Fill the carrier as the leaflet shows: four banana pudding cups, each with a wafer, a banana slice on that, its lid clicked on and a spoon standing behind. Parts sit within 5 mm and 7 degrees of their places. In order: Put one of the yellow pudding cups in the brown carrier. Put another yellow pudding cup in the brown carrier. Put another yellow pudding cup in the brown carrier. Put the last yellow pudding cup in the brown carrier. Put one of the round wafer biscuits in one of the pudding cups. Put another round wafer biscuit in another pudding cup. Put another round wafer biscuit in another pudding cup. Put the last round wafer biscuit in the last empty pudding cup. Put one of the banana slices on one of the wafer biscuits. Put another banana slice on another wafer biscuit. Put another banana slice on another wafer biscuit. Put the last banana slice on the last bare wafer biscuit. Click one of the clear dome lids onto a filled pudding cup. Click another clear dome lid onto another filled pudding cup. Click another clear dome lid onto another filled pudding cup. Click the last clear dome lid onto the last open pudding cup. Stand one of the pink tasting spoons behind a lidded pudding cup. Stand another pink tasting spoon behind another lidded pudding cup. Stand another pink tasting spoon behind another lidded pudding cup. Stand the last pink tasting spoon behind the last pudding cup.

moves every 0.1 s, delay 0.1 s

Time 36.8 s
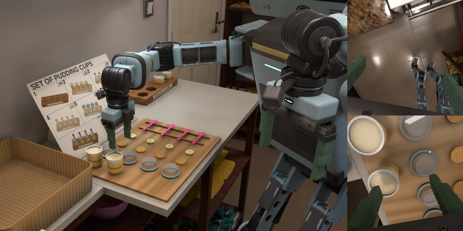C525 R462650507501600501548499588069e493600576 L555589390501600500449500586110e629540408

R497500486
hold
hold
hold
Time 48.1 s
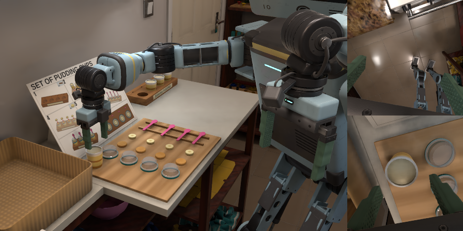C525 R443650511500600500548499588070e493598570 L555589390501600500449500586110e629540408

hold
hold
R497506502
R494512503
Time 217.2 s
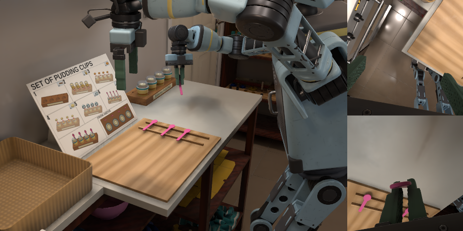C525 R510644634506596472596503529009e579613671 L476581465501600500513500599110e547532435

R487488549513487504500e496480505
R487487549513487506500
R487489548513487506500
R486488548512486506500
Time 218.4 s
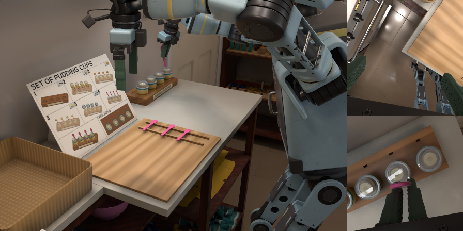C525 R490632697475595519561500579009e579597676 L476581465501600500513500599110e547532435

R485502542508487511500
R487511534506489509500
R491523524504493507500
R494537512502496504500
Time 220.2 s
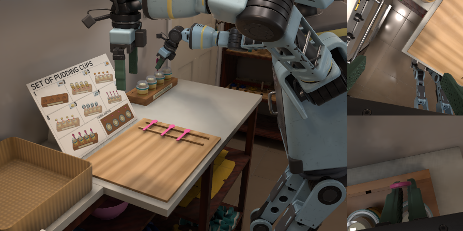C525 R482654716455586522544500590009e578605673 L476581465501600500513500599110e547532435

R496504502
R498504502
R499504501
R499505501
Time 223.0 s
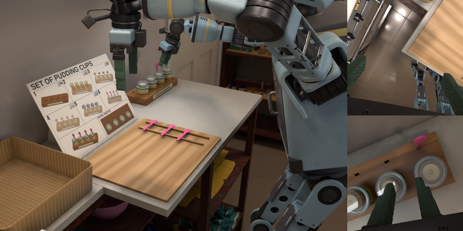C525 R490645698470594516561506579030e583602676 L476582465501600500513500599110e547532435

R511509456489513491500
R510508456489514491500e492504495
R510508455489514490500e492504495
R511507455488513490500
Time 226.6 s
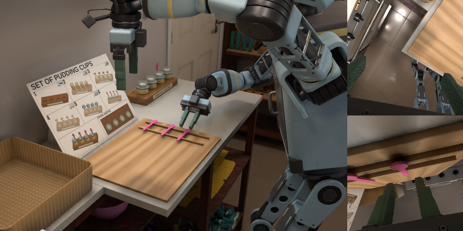C525 R515665568461550423589500455030e599644656 L476581465501600500513500599110e547532435

R498513496
R500508499
hold
hold
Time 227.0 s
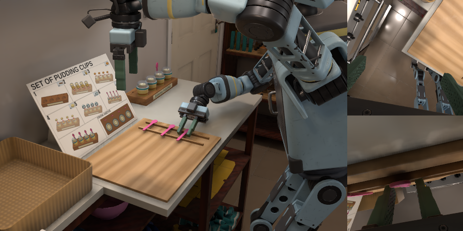C525 R513670564461550423589500455030e598647652 L476581465501600500513500599110e547532435

R500500501500501500470
hold
hold
hold
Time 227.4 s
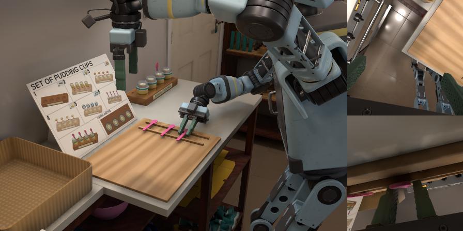C525 R513670565460550423589500454016e599647652 L476581465501600500513500599110e547532435

hold
hold
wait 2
R500493500
R499485502501499500500
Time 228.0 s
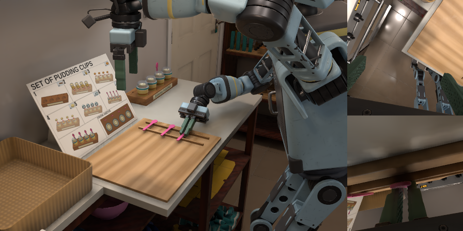C525 R513670565460550423589500454009e599647652 L476581465501600500513500599110e547532435

R497476511504496500500
R496471521507492499500
R493476530511489499500
R492484536513488499500
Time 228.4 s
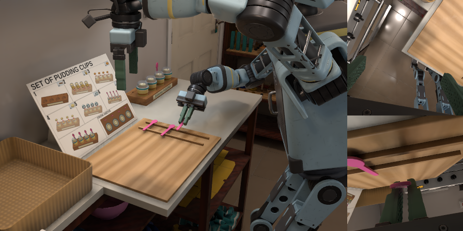C525 R512659571467556424592503461009e594642657 L476581465501600500513500599110e547532435

R492489539513488498500
R492490539513487498500
R491490539514487498500
R491489540514487498500
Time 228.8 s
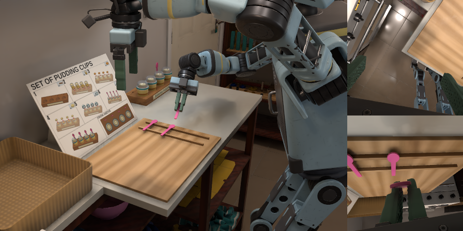C525 R508654588481571432598508481009e585631663 L476581465501600500513500599110e547532435

R492489540514487498500
R492490540514487498500
R491490540514487498500
R491489540514488499500
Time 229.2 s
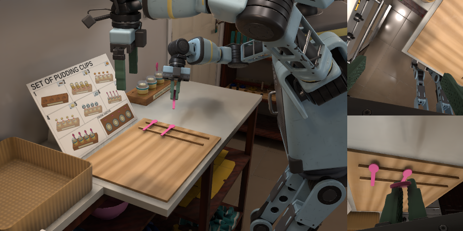C525 R504649605495584446600508502009e577622665 L476581465501600500513500599110e547532435

R491489540514488499500
R491489541514487499500
R491489541514487499500
R490489541514487501500
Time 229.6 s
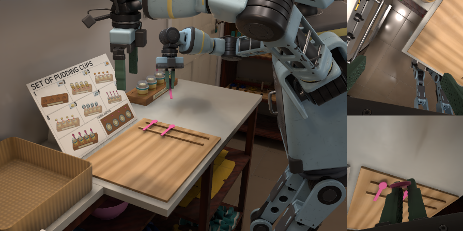C525 R499644623504594465597504523009e570614665 L476581465501600500513500599110e547532435

R489488541513487502500
R489488541513487503500e493476504
R489488541513487505500e497474507
R488488541513487506500e500479506
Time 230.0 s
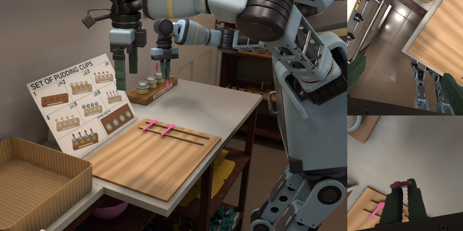C525 R494639641505599485591502542009e565605665 L476581465501600500513500599110e547532435

R488489541512487506500
R488490540511487507500
R487491540511487508500
R487493540511487508500
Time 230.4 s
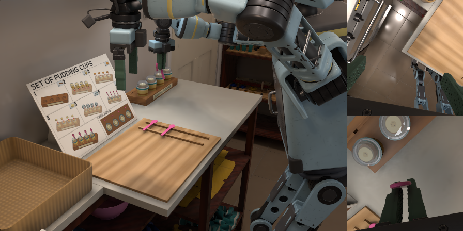C525 R488634661494600504579502561009e566597668 L476581465501600500513500599110e547532435

R487494540510487509500
R487496539510487510500
R487498539510487510500
R486499538509487510500
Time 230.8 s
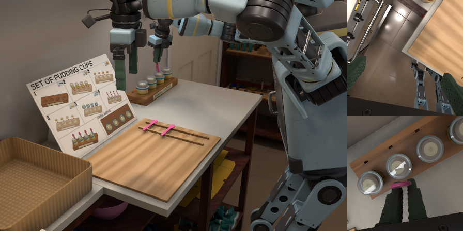C525 R482632676480597515567502574009e569595670 L476581465501600500513500599110e547532435

R486499538508487510500
R487502537508487510500
R488512533508488510500
R490524528507490508500
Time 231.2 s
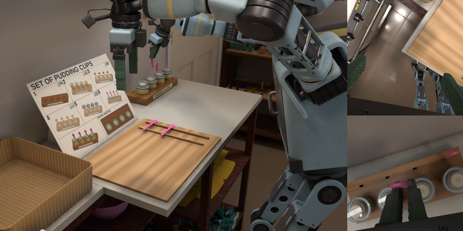C525 R475634694460589521549501587009e573597673 L476581465501600500513500599110e547532435

R494535516504494505500
R498541505
R499534499
R500521499
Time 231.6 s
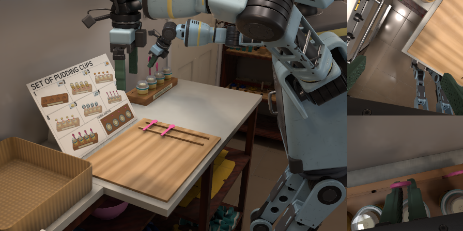C525 R474648698455587522544500590009e575602672 L476581465501600500513500599110e547532435

R500509499
R501503500
hold
hold
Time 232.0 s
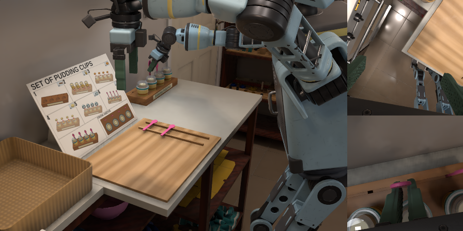C525 R474652698455587522544500590009e575604672 L476581465501600500513500599110e547532435

hold
R500502500
R500505500
R500506499
R499505500
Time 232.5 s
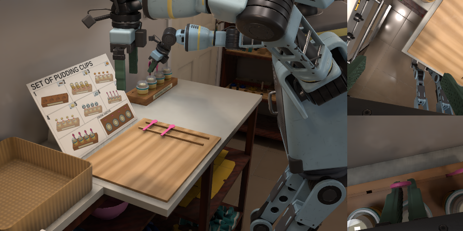C525 R474653698455587522544500590009e574604671 L476581465501600500513500599110e547532435

R498504501
R497504502
R496504502
R497505502
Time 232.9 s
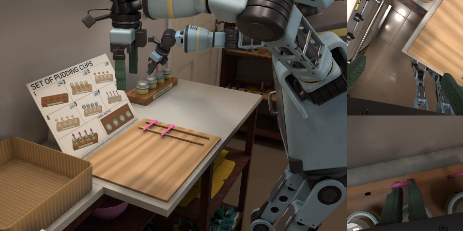C525 R473655699455587522544500590009e573605671 L476581465501600500513500599110e547532435

R499504501
R499504501
R500505500
R499506500
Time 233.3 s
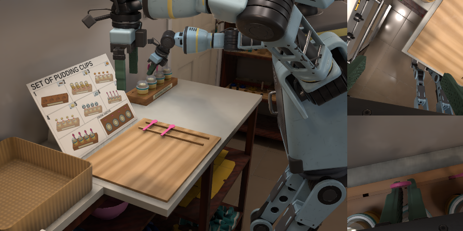C525 R472657699455587522544500590009e572606670 L476581465501600500513500599110e547532435

R500506500
R500506500
R500506500
R500504500
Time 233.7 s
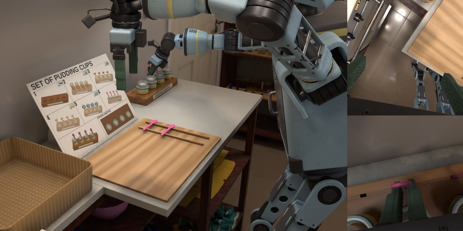C525 R472659699455587522544500590009e573607670 L476581465501600500513500599110e547532435

hold
hold
R500500500500500500517
hold
hold
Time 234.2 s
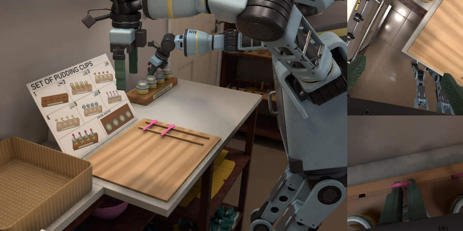C525 R472660699455587522544500590013e573607669 L476581465501600500513500599110e547532435

hold
R500499499
R503493498
R507483496
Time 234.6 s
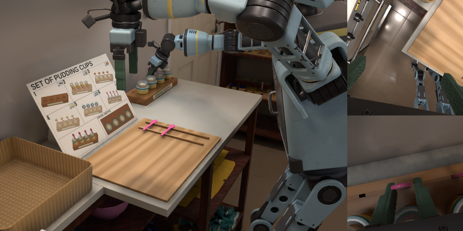C525 R472660699455587522544500590026e573607669 L476581465501600500513500599110e547532435

R509469495
R509462493499501499504
R508467487497505496500e502484505
R507478479495508493500
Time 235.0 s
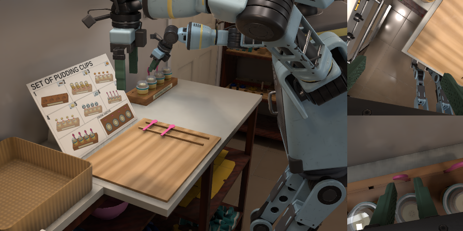C525 R476648696455587522545500589030e577603673 L476581465501600500513500599110e547532435

R508491472493511491500
R509501467492513490500
R510505466491514490500
R509506465490514490500
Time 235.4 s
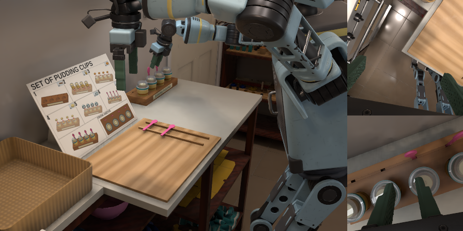C525 R480643685470593519558502581030e574600672 L476582465501600500513500599110e547532435

R509507465489513491500
R509508464489513492500
R509508464488513492500
R509508464488513492500
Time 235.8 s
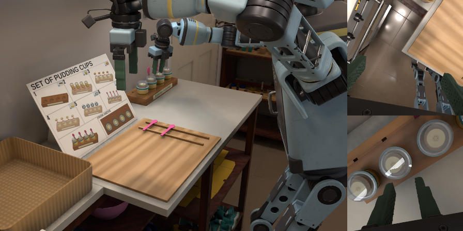C525 R485646670486599509574504567030e569602669 L476581465501600500513500599110e547532435

R509508464488514492500e493505494
R509508464488514492500
R508508464488513493500
R508508463488513494500
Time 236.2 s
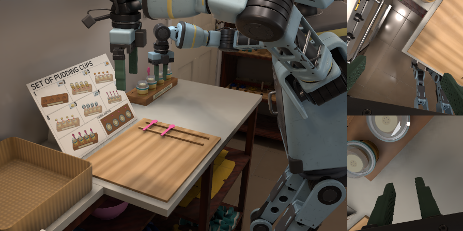C525 R489649654499600492587504549030e566605666 L476581465501600500513500599110e547532435

R507508463487513495500
R507507463486513496500
R507507463486513497500
R506507462486513498500
